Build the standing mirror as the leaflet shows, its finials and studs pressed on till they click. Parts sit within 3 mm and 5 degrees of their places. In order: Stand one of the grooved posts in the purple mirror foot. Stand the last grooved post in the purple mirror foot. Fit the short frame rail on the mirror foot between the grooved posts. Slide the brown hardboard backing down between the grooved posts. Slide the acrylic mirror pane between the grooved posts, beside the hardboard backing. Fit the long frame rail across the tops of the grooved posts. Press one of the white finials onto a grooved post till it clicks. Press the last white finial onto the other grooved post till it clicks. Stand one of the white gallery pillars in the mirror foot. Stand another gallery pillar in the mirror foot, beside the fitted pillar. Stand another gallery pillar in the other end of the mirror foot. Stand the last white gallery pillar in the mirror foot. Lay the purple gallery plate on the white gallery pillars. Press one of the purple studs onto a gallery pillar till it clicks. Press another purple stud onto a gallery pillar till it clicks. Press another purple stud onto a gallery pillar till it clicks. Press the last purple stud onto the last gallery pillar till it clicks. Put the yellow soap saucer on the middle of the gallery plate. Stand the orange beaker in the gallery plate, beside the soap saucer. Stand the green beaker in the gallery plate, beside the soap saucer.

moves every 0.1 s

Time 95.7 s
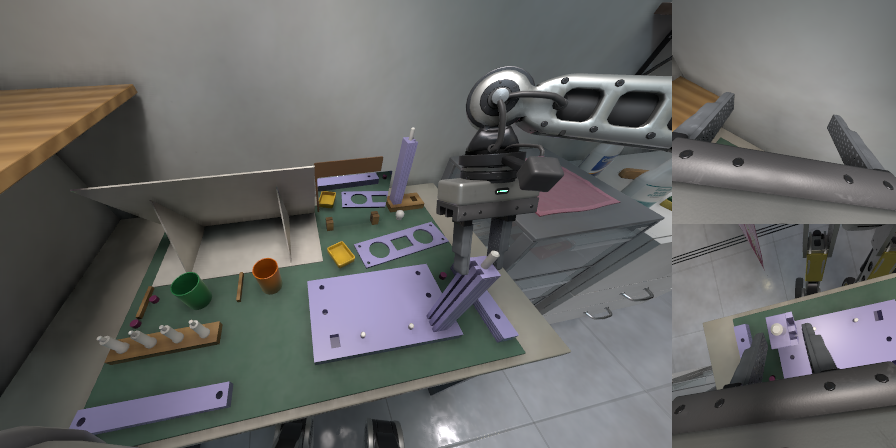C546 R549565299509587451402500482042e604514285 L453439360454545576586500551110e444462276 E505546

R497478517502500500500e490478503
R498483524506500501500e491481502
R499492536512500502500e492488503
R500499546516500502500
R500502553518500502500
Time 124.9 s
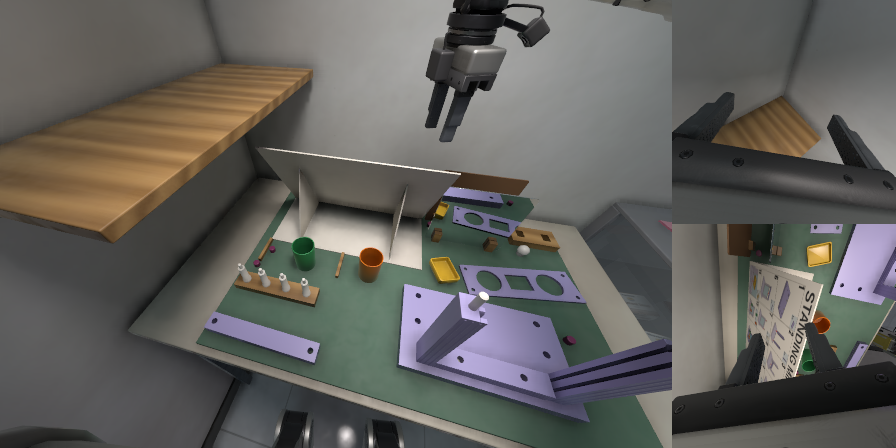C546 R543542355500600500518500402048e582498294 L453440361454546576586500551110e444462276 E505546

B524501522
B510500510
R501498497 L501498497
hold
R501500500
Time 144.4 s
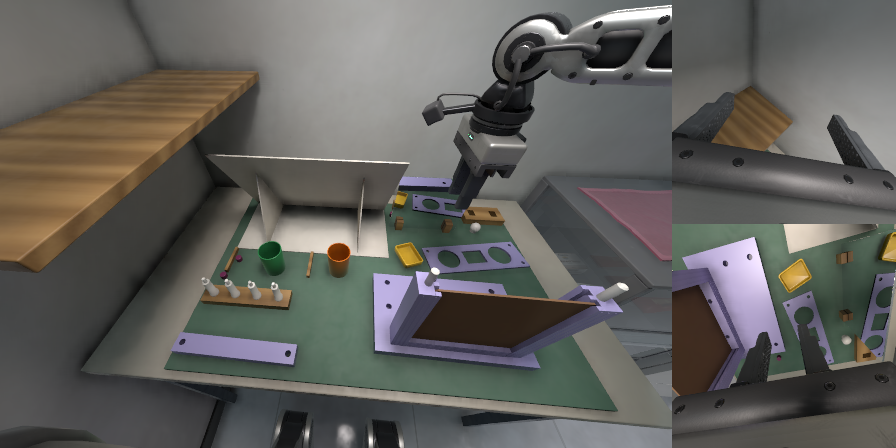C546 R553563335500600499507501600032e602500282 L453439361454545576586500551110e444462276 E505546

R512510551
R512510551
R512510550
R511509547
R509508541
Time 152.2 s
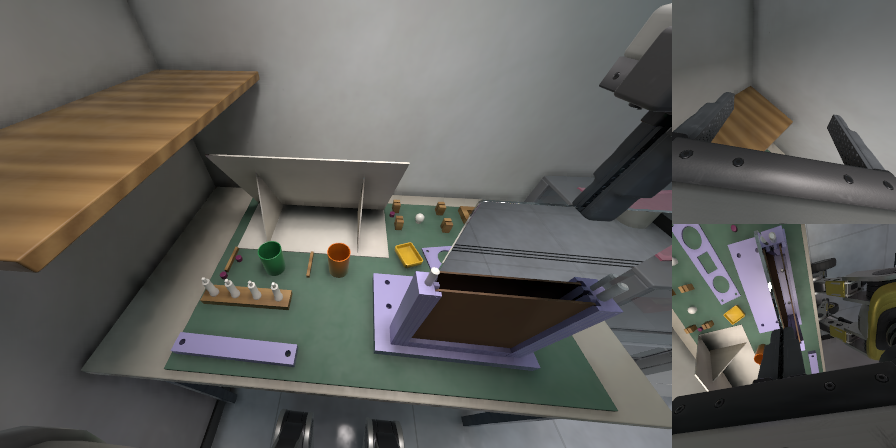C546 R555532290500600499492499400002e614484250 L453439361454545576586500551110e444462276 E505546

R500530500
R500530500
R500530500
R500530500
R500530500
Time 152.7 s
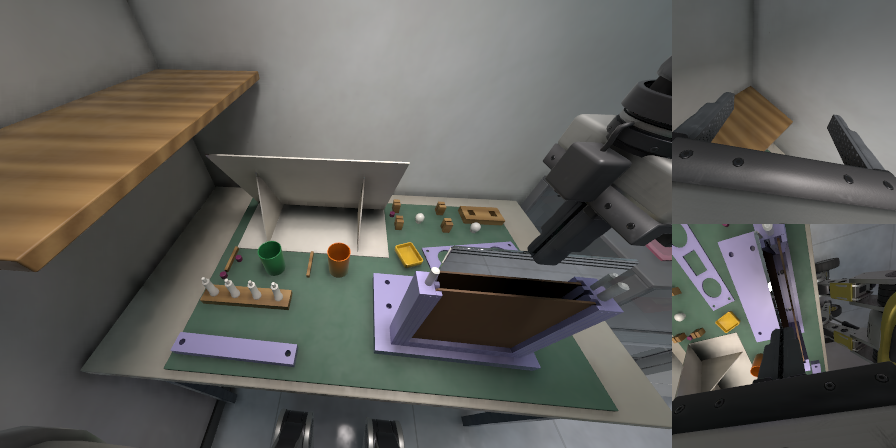C546 R555549290500600499492499400002e617491253 L453439361454545576586500551110e445462276 E505546

R500530500
R500529499
R500527500e501505506
R500521500e500503505
R500514500e500503504
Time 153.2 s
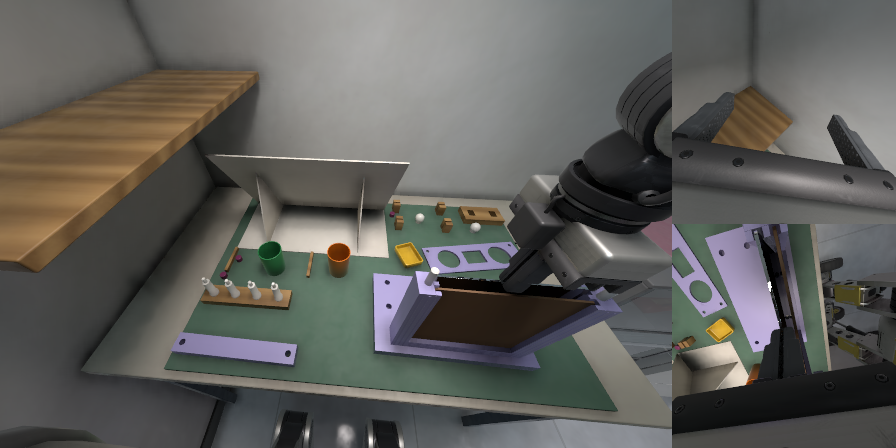C546 R555563290500600499492499400002e617495257 L453439361454545576586500551110e444462276 E505546

R500507500e501501501
hold
hold
hold
R500500500500500500510
hold
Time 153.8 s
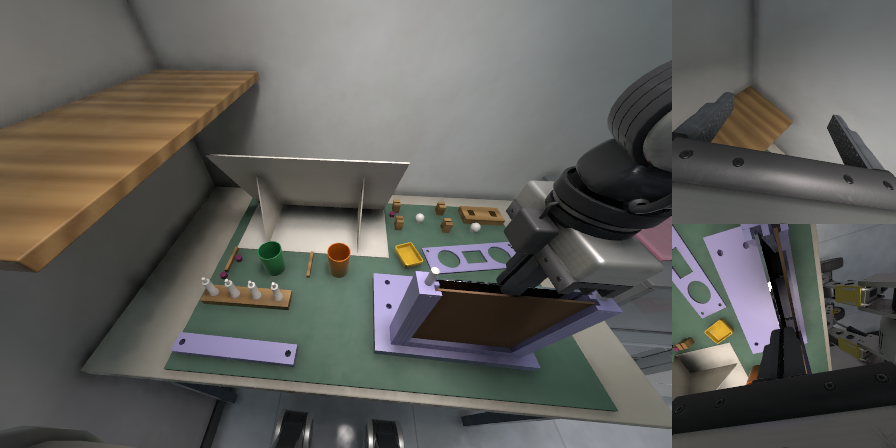C546 R555564290500600499492499400013e617495257 L453439361454545576586500551110e444462276 E505546

hold
hold
R500498500
R500492500
R500484500
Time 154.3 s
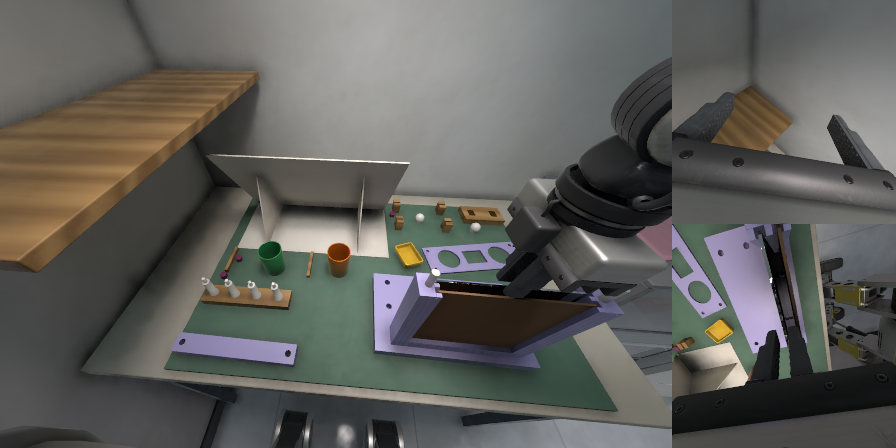C546 R555563290500600499492499400012e617495257 L453439361454545576586500551110e444462276 E505546

R500478501
R501477505
R502479515
R502483525
R502488530
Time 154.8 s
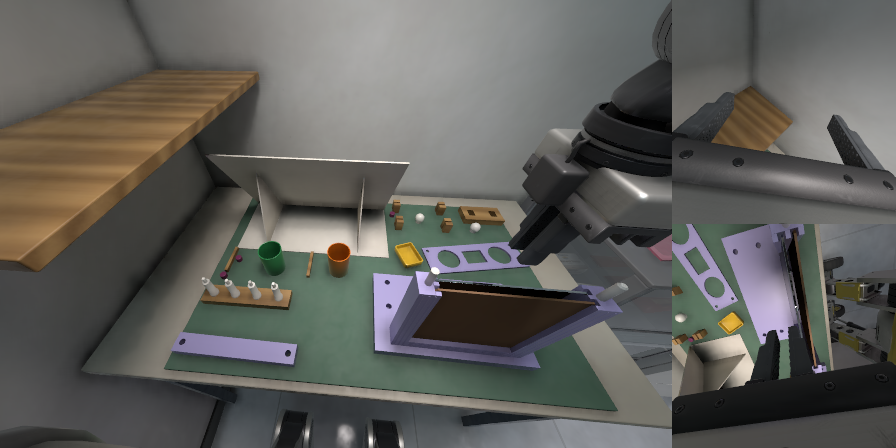C546 R555551296500600499492499400012e615492257 L453439361454545576586500551110e444462276 E505546

R502493530
R502496524
R501499517e494495507
R501500509
hold
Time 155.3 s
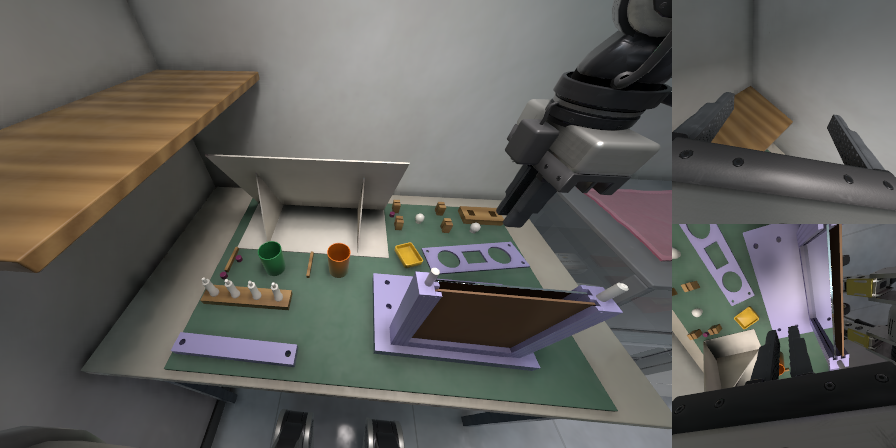C546 R556549308500600499492499400012e611489262 L453439361454545576586500551110e444462276 E505546

hold
hold
B496500500
B484500500
B469500500
B456500500
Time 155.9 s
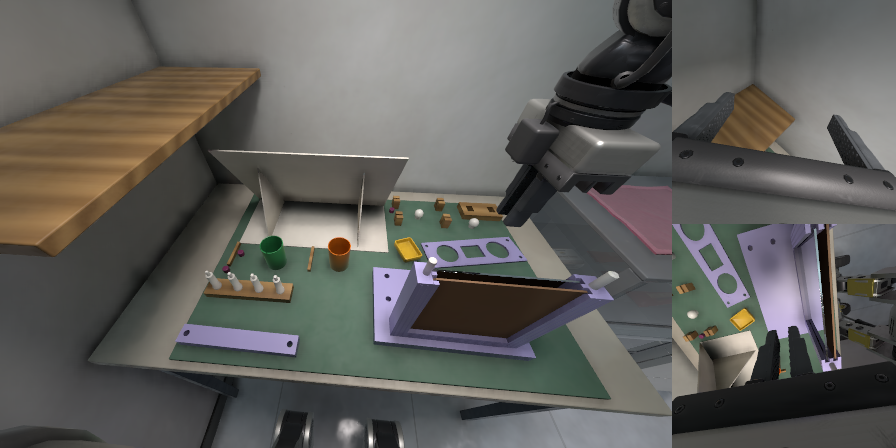C546 R556550307500600499492499400012e611489262 L453440361454546576586500552110e444462276 E505546

B448500500
B448500500
B455500500
R500500501 B467500500
B483500500
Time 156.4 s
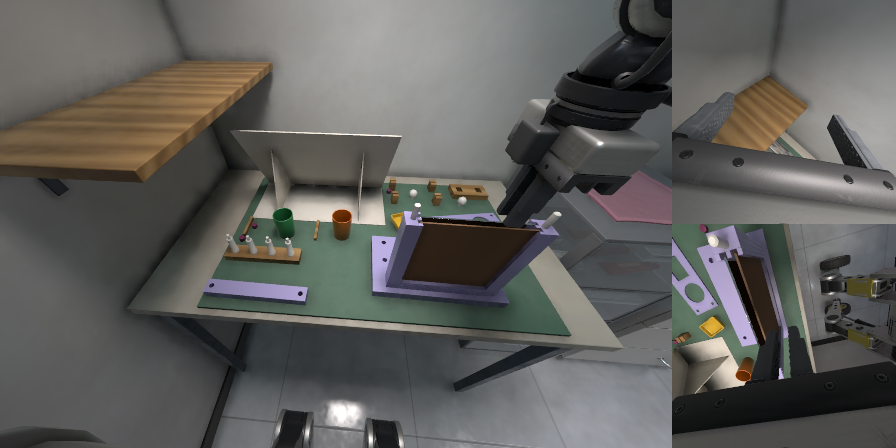C546 R556549308500600499492499400012e612490263 L453439360454545577586500551110e444462277 E505546

hold
hold
hold
hold
hold
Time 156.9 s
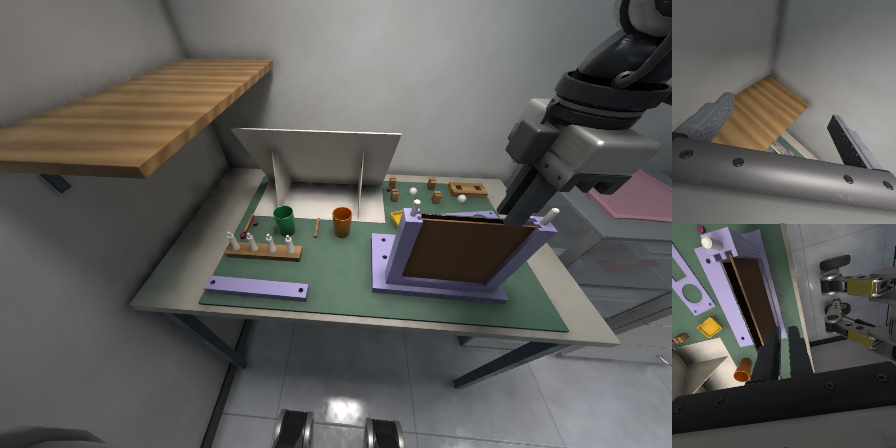C546 R556549308500600499492499400012e612489262 L453439361454545576586500551110e444462276 E505546

hold
R499501500500499500500
R493505498500493500500
R486509496500486499500
R478515494500478498500
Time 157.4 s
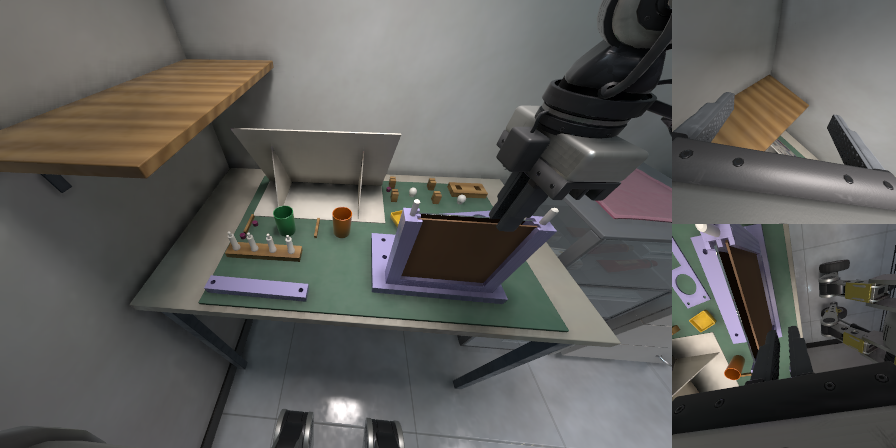C546 R553551307501600499503499400012e610489265 L453439361454545576586500551110e444462276 E505546

R472519493501472498500
R469521493501469498500
R467522494501468499540
R466522495501468499540e475499527
R467522495501468498540e472500527
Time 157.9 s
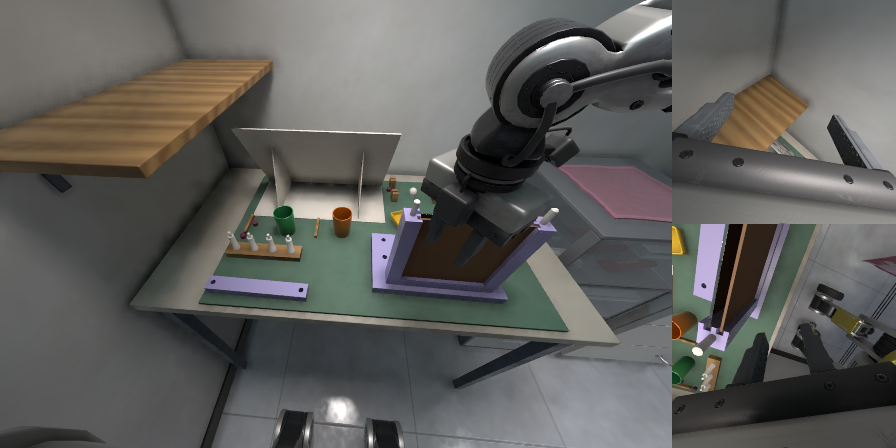C546 R536563303504600502557499418053e599489278 L453439361454545576586500551110e444462276 E505546

R467523496501468499500e471503527
R466523498501468499500
R466523500502468499500
R466523501502467500500
R466522502502467500500
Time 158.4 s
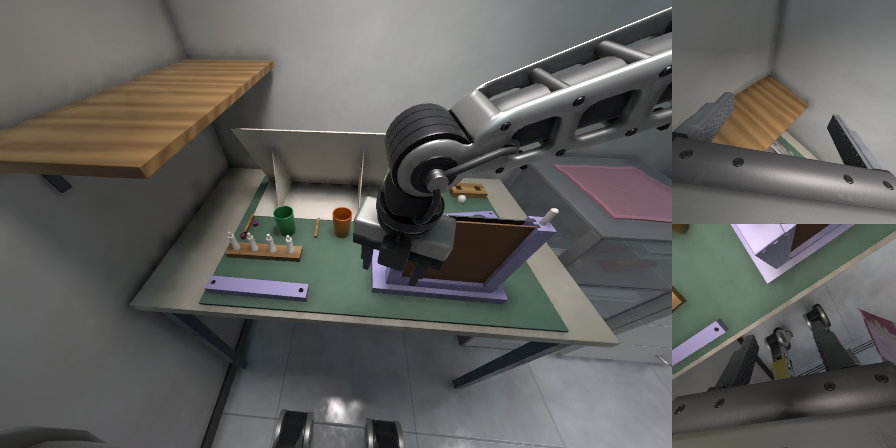C546 R517576302504600508594499467064e581493292 L453439361454546576586500551110e444462276 E505546

R466522503502468500500
R466523504503468501500
R466523505503468501500
R466523506502468501500e471516512
R466523507502468501500
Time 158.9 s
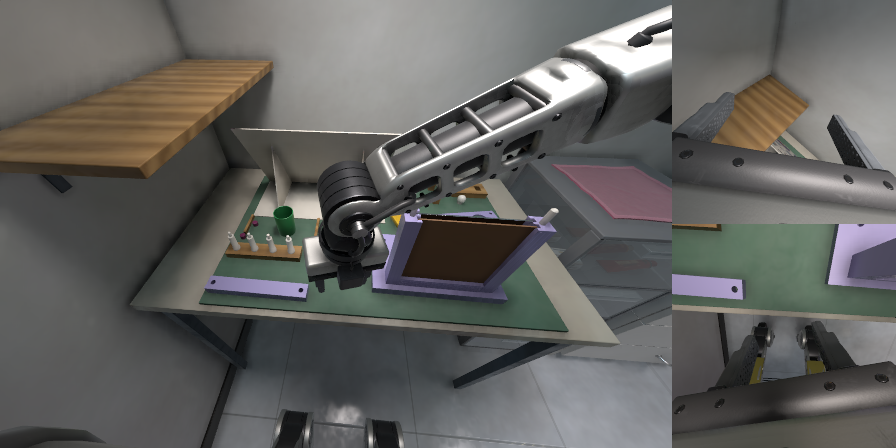C546 R498589303497599512596500528064e564502301 L453439361454545576586500551110e444462276 E505546

R466522509502467501500
R467522510502467502500
R467522510502468502500
R467522511502468502500
R467522512501467502500
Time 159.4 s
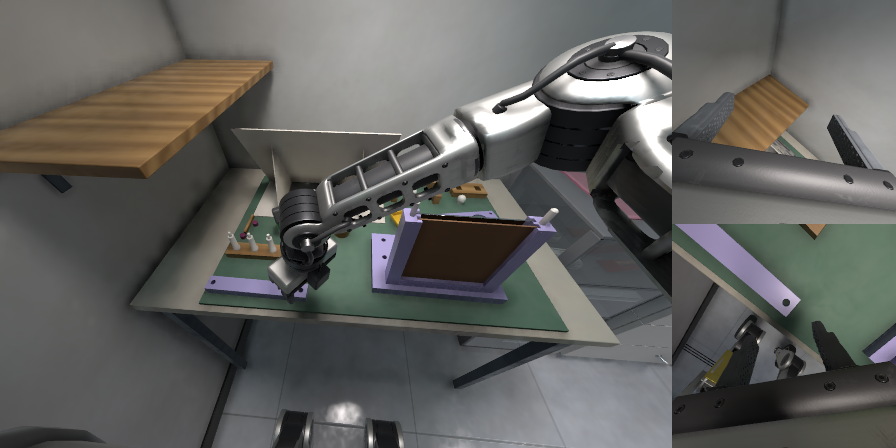C546 R479601308487599510562500579064e551515305 L453439361454545576586500551110e444462276 E505546

R468522512501467502500
R470520512501470503500
R474518511501473503500
R481513508501479502500
R487508505501486501500
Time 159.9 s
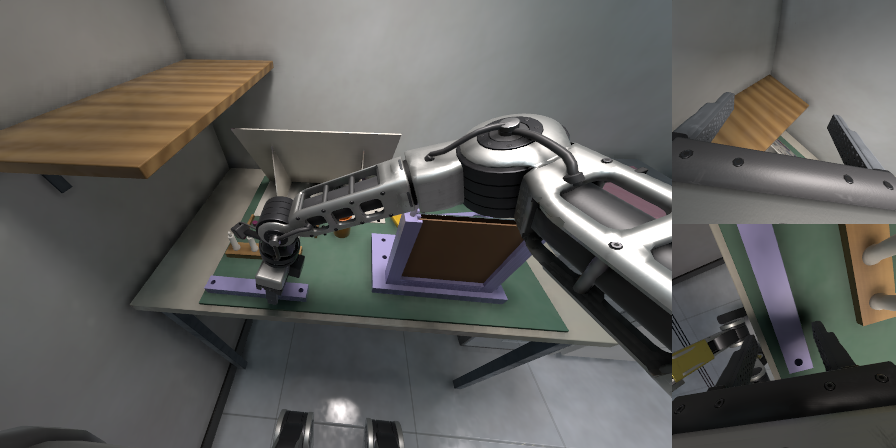C546 R464612314480598502513500599064e541529304 L453439361454546576586500551110e444462276 E505546

R494504503
R498501501500498500500
hold
hold
R499509501
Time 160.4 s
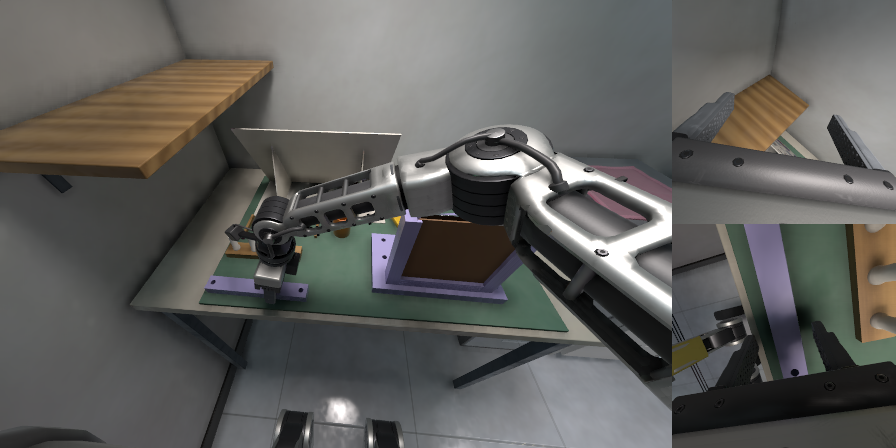C546 R462612315480598501507500600064e539530304 L453439361454545576586500551110e444462276 E505546

R498517502
R497517501
R497512500
R499507500
hold
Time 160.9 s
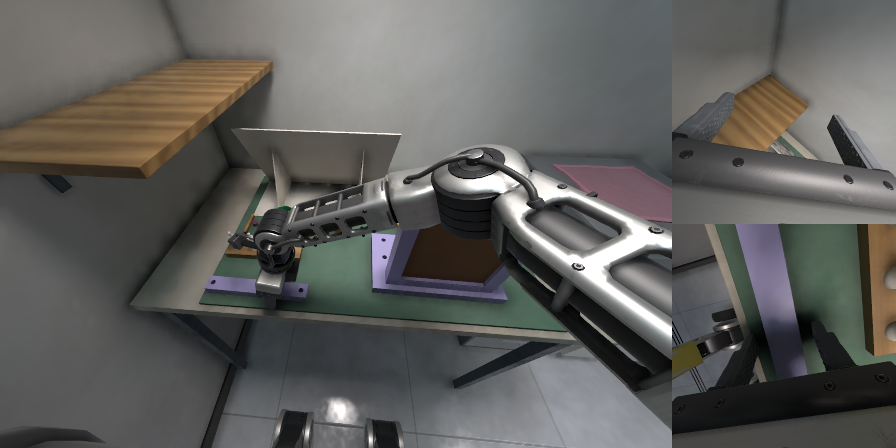C546 R461620315480598501507500600064e537535303 L453439361454545576586500551110e444462276 E505546

hold
R500499500500500501460
R500499500500500500460
R500500500500500500460
R499500500500500500490
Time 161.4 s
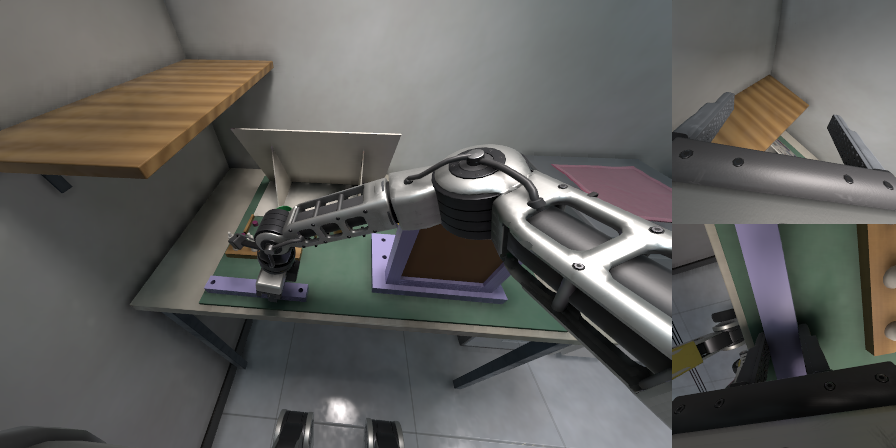C546 R461620315479598501507500600033e537535303 L453439361454545576586500551110e444462276 E505546

R500500500500500500490
R500500500500500500490
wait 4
R501490500
R504478499
R514469496
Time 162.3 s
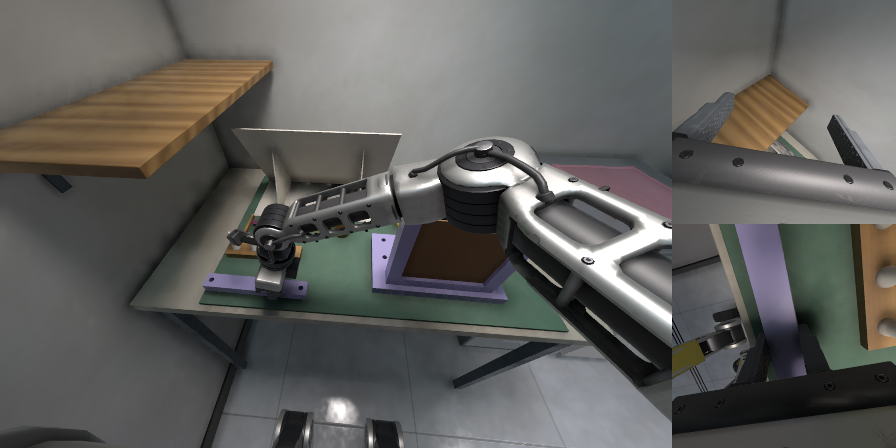C546 R462615315479598501507500600033e539532304 L453439361454545576586500551110e444462276 E505546

R525465492e527469505
R534465489
R539467488
R542468487
R543469487
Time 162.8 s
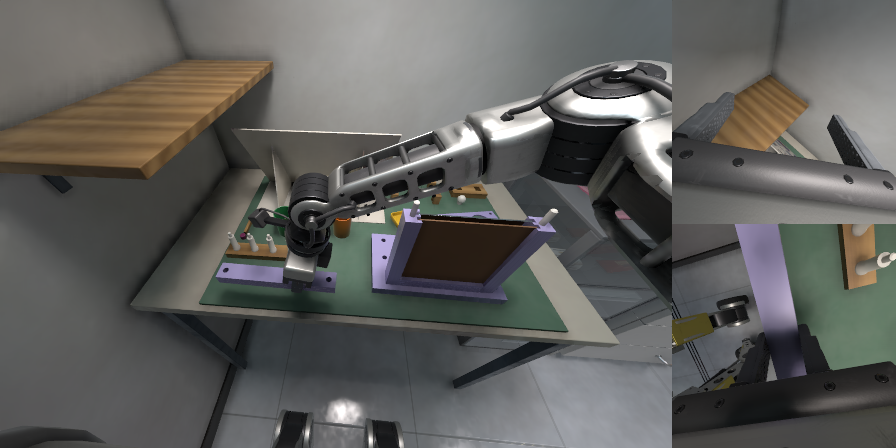C546 R481597310479598502507500600033e559516305 L453440361454545576586500551110e444462276 E505546

R543469487
R543469488
R544469491
R544469493e547481475
R544469496
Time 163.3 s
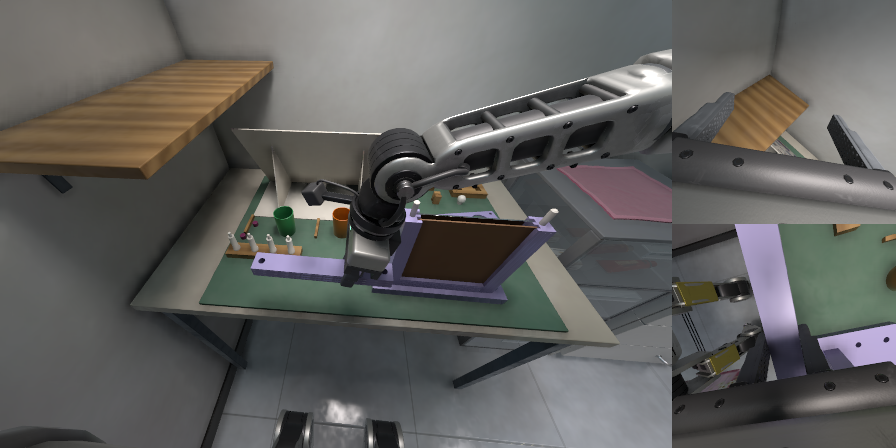C546 R505579305479598502507500600033e585504296 L453439361454545576586500551110e444462276 E505546

R544469498
R545468501
R545468504
R544469507
R543469509e527499468
